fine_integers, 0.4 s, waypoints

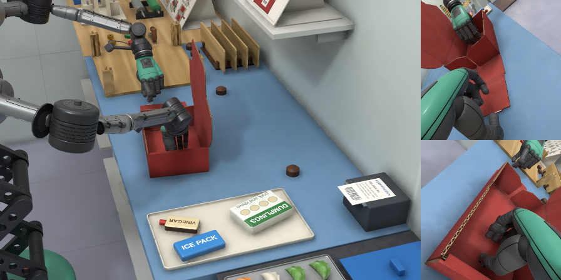R 545 -118 18, 7 -1 -100, 7 100 0, 29, tips 15 24 124, 21 67 125, 4 69 125, -13 69 122, -27 71 109. L 544 213 22, 1 -14 -99, -5 99 -14, 22, tips 17 -21 106, 17 -73 107, 7 -44 74, -10 -40 66, -21 -39 60. Base. Camera 240 -1526 975, 24 81 -53, 96 -29 -1
54458,-11796,1766,1009,30649,-106,2866,1486,2392,12443,2054,6664,12463,382,6852,12497,-1256,6861,12188,-2717,7092,10935,54422,21348,2218,-764,31241,-2220,2188,1654,-2121,10626,1658,-7264,10732,651,-4355,7437,-968,-3996,6618,-2090,-3904,5992,0,0,0

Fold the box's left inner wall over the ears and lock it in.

53040,-9107,495,165,30726,-40,1953,1561,3095,12380,2051,6621,12541,382,6662,12497,-1260,6878,12193,-2791,7145,10916,51565,24017,2105,-1550,31256,-2159,2206,1645,-2101,10633,1625,-7281,10763,652,-4357,7448,-950,-4002,6642,-2117,-3890,6023,1753,-111,-453
